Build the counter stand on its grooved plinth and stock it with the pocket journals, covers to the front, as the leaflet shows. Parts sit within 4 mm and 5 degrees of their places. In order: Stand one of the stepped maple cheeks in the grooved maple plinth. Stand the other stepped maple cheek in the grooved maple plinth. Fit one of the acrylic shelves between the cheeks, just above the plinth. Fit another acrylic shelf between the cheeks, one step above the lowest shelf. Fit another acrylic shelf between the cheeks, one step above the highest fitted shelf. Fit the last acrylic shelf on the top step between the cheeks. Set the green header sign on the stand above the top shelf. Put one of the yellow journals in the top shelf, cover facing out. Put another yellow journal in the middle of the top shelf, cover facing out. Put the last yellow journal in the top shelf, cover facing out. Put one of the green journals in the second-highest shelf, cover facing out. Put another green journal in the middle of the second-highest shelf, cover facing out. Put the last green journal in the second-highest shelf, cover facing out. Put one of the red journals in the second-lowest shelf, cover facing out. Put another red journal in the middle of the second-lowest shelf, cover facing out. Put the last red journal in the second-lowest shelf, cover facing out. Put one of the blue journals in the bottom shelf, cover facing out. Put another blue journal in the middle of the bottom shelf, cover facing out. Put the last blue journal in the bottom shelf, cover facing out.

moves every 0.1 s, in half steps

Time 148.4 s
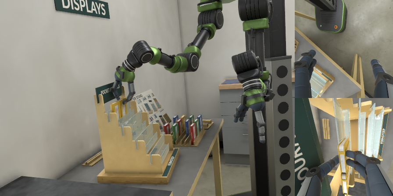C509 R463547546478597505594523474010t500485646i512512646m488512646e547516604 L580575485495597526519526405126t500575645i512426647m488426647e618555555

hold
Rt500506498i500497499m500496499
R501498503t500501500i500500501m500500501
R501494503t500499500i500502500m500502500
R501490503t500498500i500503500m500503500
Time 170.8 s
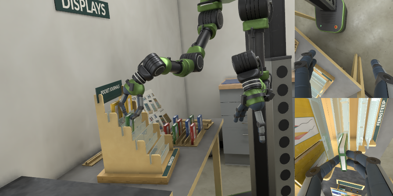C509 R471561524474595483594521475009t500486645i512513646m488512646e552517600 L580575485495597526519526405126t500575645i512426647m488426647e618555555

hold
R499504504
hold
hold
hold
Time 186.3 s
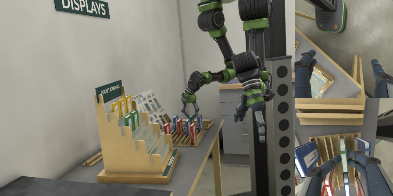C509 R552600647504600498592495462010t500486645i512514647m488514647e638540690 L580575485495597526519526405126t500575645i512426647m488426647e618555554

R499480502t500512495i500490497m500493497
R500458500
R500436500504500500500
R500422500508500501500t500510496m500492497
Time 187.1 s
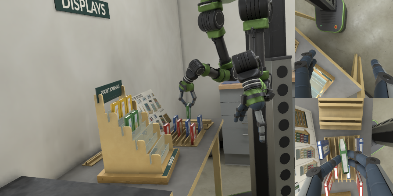C509 R548579646502599516594503465009t500487645i512513647m488514646e627545689 L580575485495597525519526405126t500575645i512426647m488426647e618555554

R438396443541486505500
R428406424532486505500
R422426405517482506500
R420446394504480506500
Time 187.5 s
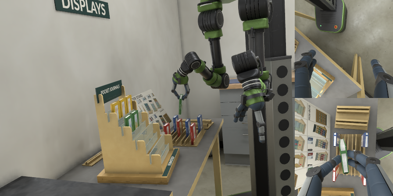C509 R537565634497595531596511474009t500487645i512513647m488514646e606554673 L580575485495597525519526405126t500575645i512426647m488426647e618555554

R422464384492478505500
R424474378483480505500
R427476375483482506500
R430474372485486507500
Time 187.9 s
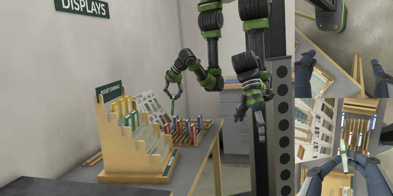C509 R524561615492597525598512484009t500487645i512513647m488514646e593555658 L580575485495597525519526405126t500575645i512426647m488426647e618555554

R437462370492492510500
R441450372498498510500
R445440373502504511500
R447436374502508511500
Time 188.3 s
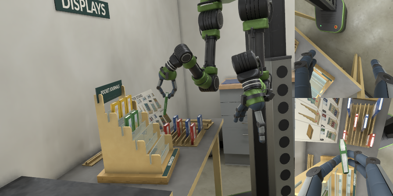C509 R514553594487596524597517485009t500487645i512513647m488514646e581551640 L580575485495597526519526405126t500575645i512426647m488426647e618555554

R446436375500510511500
R444440375495510509500
R437446376489510507500
R432456379485508507500
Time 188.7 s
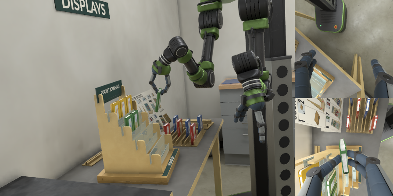C509 R505545574484596522595521479009t500487645i512513647m488514646e571542622 L580575484495597526519526405126t500575645i512426647m488426647e618555554

R421476390483508506500
R415498407483506506500
R420518439485504505500
R435530469488502504500
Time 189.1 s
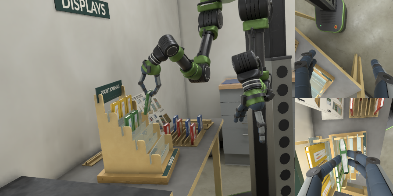C509 R492544559482597516594522474009t500487645i512513647m488514646e563532611 L580575484495597526519526405126t500575645i512426647m488426647e618555554

R459528491
hold
hold
hold
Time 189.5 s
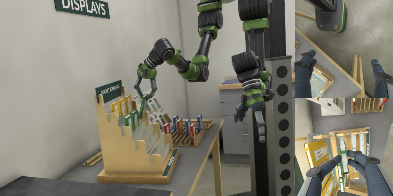C509 R488547558481597513594522473009t500487645i512513647m488514646e561531611 L580575485495597526519526405126t500575645i512426647m488426647e618555555

hold
hold
R500498504
hold
R502496505
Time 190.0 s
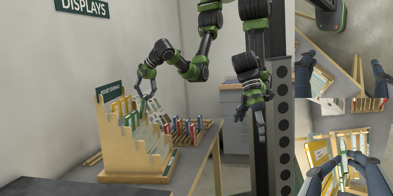C509 R488547558481597513594522473009t500487645i512513647m488514646e561532611 L580575485495597526519526405126t500575645i512426647m488426647e618555554

R502496507
hold
hold
hold
hold
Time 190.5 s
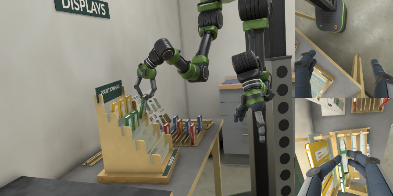C509 R488547559481597513594522473009t500487645i512513647m488514646e561532611 L580575485495597526519526405126t500575645i512426647m488426647e618555554

R490516505501504498500
R480534508503506497500
R478546507503506497500
R485546505
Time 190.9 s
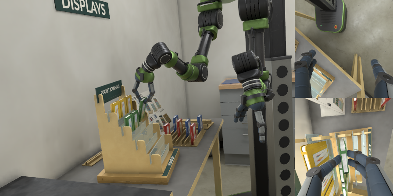C509 R485552559483597515593521471009t500487645i512513647m488514646e559531612 L580575485495597526519526405126t500575645i512426647m488426647e618555554

R495534502
R499522502
R501510498
R500506496498500499500
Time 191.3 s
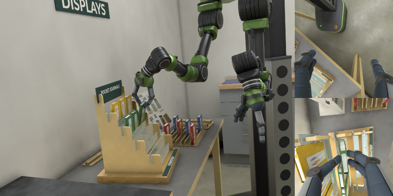C509 R485556559483597515593521471009t500487645i512513647m488514646e560532612 L580575485495597526519526405126t500575645i512426647m488426647e618555554

R500508500496500500500
R500512506493498502500
R496514518490494505500
R489512524489492507500
